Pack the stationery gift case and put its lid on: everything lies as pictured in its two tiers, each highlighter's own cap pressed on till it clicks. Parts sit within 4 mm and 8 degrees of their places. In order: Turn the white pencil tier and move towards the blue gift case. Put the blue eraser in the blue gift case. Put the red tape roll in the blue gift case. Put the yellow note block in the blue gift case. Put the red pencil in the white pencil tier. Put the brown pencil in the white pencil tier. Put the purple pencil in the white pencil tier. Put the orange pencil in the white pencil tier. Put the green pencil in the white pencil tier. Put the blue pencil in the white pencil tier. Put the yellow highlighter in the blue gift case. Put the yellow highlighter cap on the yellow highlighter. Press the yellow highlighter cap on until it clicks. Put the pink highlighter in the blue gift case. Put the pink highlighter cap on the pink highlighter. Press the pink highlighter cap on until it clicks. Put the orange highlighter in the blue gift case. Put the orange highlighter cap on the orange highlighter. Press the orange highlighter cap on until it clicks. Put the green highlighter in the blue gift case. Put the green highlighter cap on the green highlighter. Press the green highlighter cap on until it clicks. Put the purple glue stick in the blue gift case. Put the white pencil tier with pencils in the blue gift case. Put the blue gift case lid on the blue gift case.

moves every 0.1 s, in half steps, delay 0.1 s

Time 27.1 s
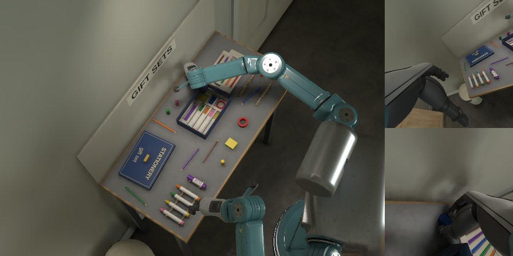C565 R459947503500600500480500598018t515524624i515570625m506544574e536882479 L482869343500600500597500477096t515512623i521394624m504394625e514850270

Rt500504500i500495500
Rt500503500i500495500
Rt500503500
Rt500499500i500499500
Rt500504499i501495499
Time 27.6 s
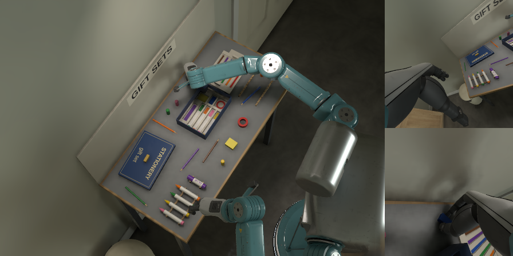C565 R459947503500600500480500598009t515529624i515563626m506544574e536881479 L482869343500600500597500477096t515512623i521394624m504394625e514850270

Rt501509498i502490497m500500497
Rt501513497i502487496
R500492500m500500497
R500478500t501513496i502487496m500500497
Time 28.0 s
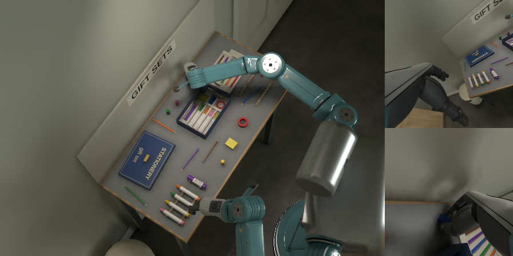C565 R459947503500600500480500598007t516530624i516561625m506544572e536881479 L482869343500600500597500477096t515512623i521394624m504394625e514850270

R502458496501496502500m500500497
R508442490500490500500m500500497
R522438478500476500500m500500497e540452528
R538446460500460500500
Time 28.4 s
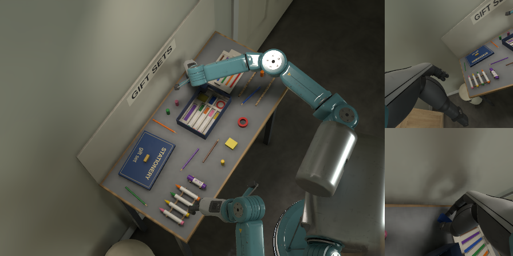C565 R460939502500600500477500597007t516531624i516562625m506544569e538877480 L482869343500600500597500477096t515512623i521394624m504394625e514850270

R552460448500448500500m500500497
R556476444499440498500
R555490442499438498500m500500497
R553500443499442498500
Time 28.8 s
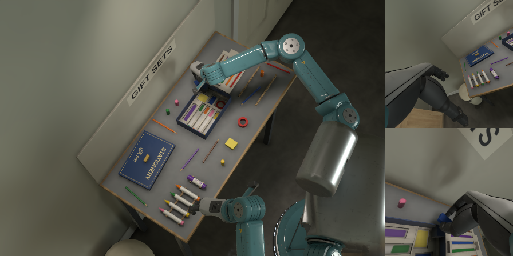C565 R471930491500600500440500580007t516531624i516562625m506544565e558870493 L482869343500600500597500477096t515512623i521394624m504394625e514850270

R546508450499450498500e556510530
R535518462499462498500m500501499e540510521
R523522477500474500500e525510512
R512520489
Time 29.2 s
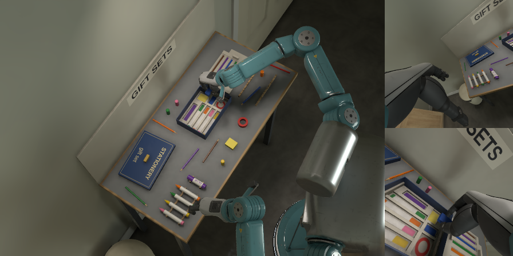C565 R479931482500600501418500558007t516531624i516562625m507544563e566872497 L482869343500600500597500477096t515512623i521394624m504394625e514849270

R502510496499496498500
R502504499
R500500500
hold
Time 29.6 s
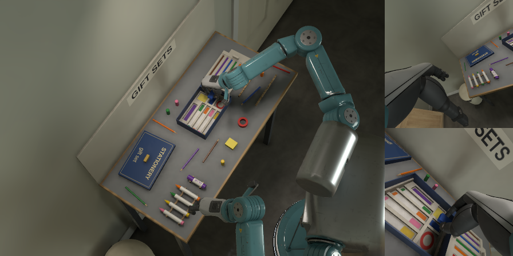C565 R481934481501600500415500553007t516531624i516562625m507545563e568873498 L482869343500600500597500477096t515512623i521394624m504394625e514849270

hold
hold
R500516500501502502500
R500530500501504502500
R498536501501504502500
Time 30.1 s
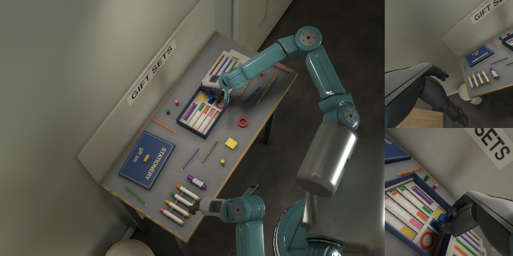C565 R481936481500600501416500554007t516531624i516562625m507545563e567874498 L482869343500600500597500477096t515512623i521394624m504394625e514849270

R497534499
R500530500501502502500
R500524500
R500516500
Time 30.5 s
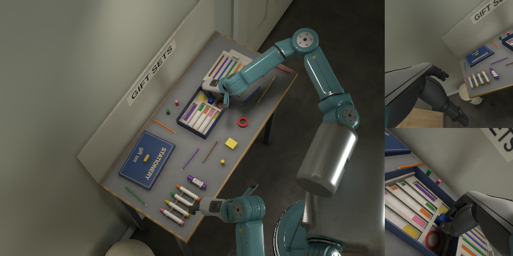C565 R480943481499600501417499556007t516531624i516562625m507545563e566877498 L482869343500600500597500477096t515512623i521394624m504394625e514849270

R500512500
hold
hold
hold
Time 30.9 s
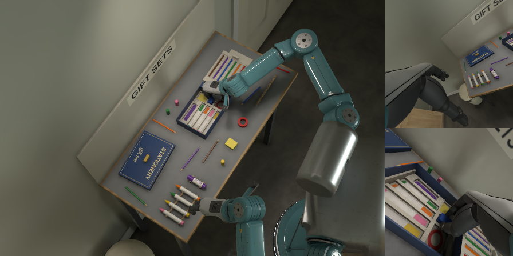C565 R480945481499600501417498556007t515531624i516562625m507545563e565877498 L482869343500600500597500477096t515512623i521394624m504394625e514849270

Rt501506498i500493498
Rt501500500i500499500
Rt500499500i500501500
Rt500498500i501502500
Rt500497500
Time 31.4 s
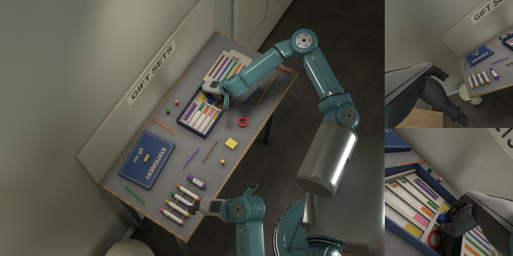C565 R480945481499600501417498556009t515530624i516563626m507545563e565877498 L482869343500600500597500477096t515512623i521394624m504394625e514849270

Rt500496500i500502499
Rt500495501i500502500
Rt500495501
R502492499i500502500m500499502
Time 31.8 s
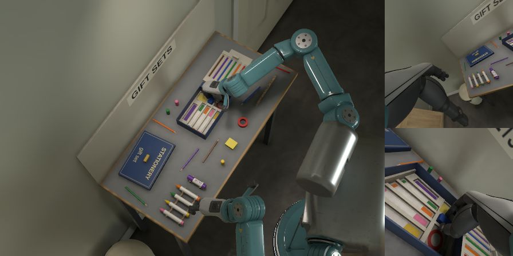C565 R480945481499600501417498556013t515527624i516566625m507545563e565877498 L482869343500600500597500477096t515512623i521394624m504394625e514849270

R502474499500498500500e504486499
R507458493500488500500t500501500m500499504e516478502
R520450480500474500500t500501500i499501500m500500506e535486510
R533454466500456500500m500500506e549500516
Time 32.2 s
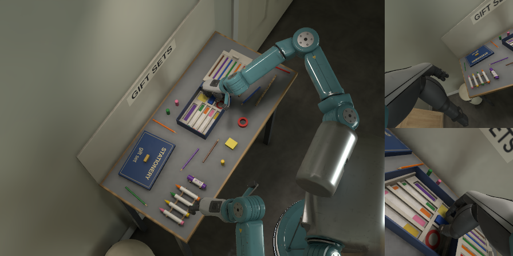C565 R481939480499600501414499550015t515526624i516568625m507544566e569874499 L482869343500600500597500477096t515512623i521394624m504394625e514850270

R542468458500442500500m500500506e555510518
R546482453500434500500m500499503e559514516 Le503498498
R551494450500432500500m500500502e553520511
R549502448499430498500m500500502e547522510
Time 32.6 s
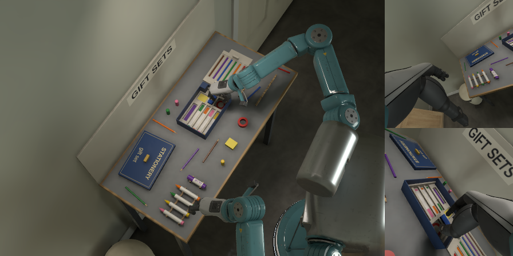C565 R489933472498600501401498517015t515526624i515568625m507543572e579876501 L482869343500600500597500477096t515512623i521394624m504394625e514849270

R549506448499430498500e534520508
R549514448499430498500e525516505
R549522451499432498500e518514505
R542526458499440498500e508510502
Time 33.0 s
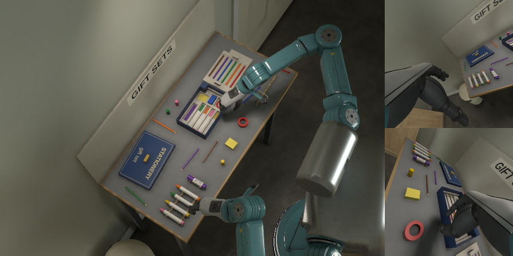C565 R500934461499600500406499466015t515526624i515568625m507543574e587880503 L482869343500600500597500477096t515512623i521394624m504394625e514849270

R534528465500452500500
R524526475502466499500
R513520487502482499500
R504512495499492498500
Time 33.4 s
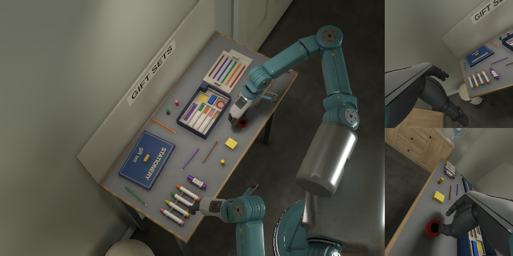C565 R508940453499600500425500434015t515526624i515568625m507543574e587882503 L482869343500600500597500477096t515512623i521394624m504394625e514849270

hold
R500502500500500500500
hold
hold
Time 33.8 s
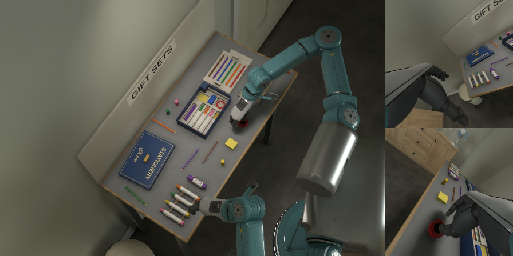C565 R508941452499600500426499433015t515526624i515568625m507543574e587882503 L482869343500600500597500477096t515512623i521394624m504394625e514849270

hold
R500510500t500504500i500495500
R499520503
R499522503501500497500t500504500i500495500
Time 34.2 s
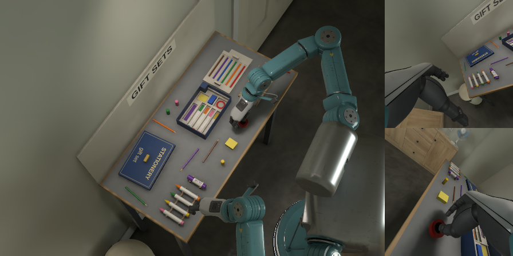C565 R508943452499600500426500433012t515528624i515566625m507543574e587882503 L482869343500600500597500477096t515512623i521394624m504394625e514849270

R500518500t500503499i501496499
R500514500500500500500t499500500i500499500
R500510500t500502499i500497499
Rt500506498i500493498m500500498
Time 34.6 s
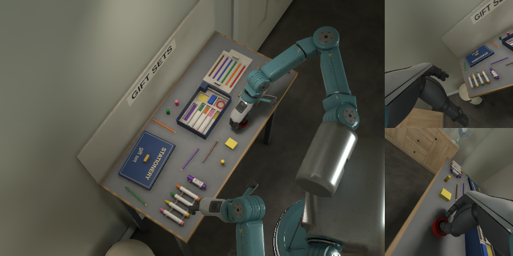C565 R508946452500600500426500433007t515531624i516562625m507543574e586883503 L482869343500600500597500477096t515512623i521394624m504394625e514849270

Rt500500501i500501500m499500500
Rt500501500i500499500
Rt500504499i500496499m500500498
Rt500498501i500503501m500500501
Rt500502501i500499501
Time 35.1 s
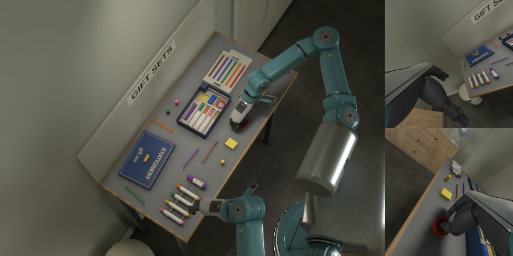C565 R508947452500600500426500433002t515534623i516559624m506543573e586883503 L482869343500600500597500477096t515512623i521394624m504394625e514849270

hold
Rt500504500i500497500
Rt500505500i501495500
hold
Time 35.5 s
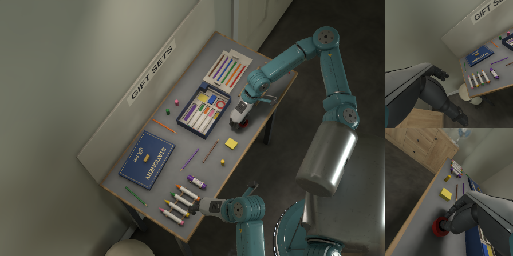C565 R508947452500600500426500433000t515535624i516558625m506543574e586883503 L482869343500600500597500477096t515512623i521394624m504394625e514849270

Rt500504500i501496500
Rt500503498i500497498m500500499
Rt501508497i501492497m500500497
Rt501512495i501488495
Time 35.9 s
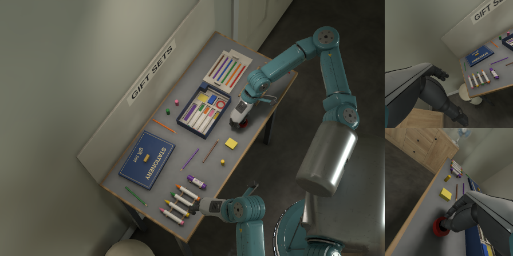C565 R508946452500600500426500433000t515538625i517556626m506543574e586883503 L482869343500600500597500477096t515512623i521394624m504394625e514849270

Ri502489496m500500497
R500492500t502512496i502489496m500500497
R500476500m500500497
R496456505500502500500m500500497
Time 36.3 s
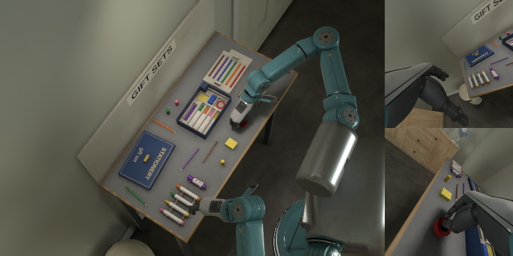C565 R508946452500600500426500433000t515539624i517555625m506543571e586883503 L482869343500600500597500477096t515512623i521394624m504394625e514849270

R491440511500506500500m500500497
R473440528500518500500
R448450552500534500500m500500497
R430466568500544500500
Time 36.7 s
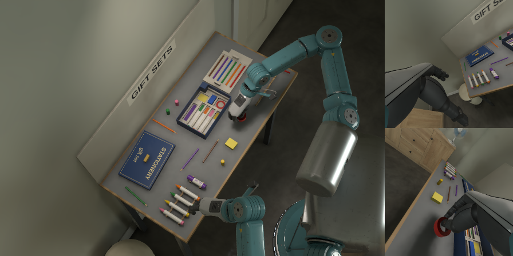C565 R505935455500600500422500438000t515539624i517555625m506544567e587881503 L482869343500600500597500477096t515512623i521394624m504394625e514849270

R426486576500548500500m500500497
R433500569500544500500
R446506555500536500500
R462506537502526499500m500501498
